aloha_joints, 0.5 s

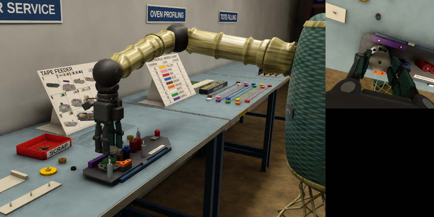R joints 99 30 76 99 96 80 -84, 746 -24 97, 0 -1 -100, -46 -89 1, 51. Torso joints 619. Base. Camera 550 985 488, 3 -97 -25, -100 -3 2
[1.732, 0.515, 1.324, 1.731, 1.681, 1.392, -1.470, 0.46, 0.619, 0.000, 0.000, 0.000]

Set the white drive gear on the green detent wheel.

[1.725, 0.514, 1.320, 1.733, 1.677, 1.384, -1.468, 0.37, 0.619, 0.000, 0.000, 0.000]
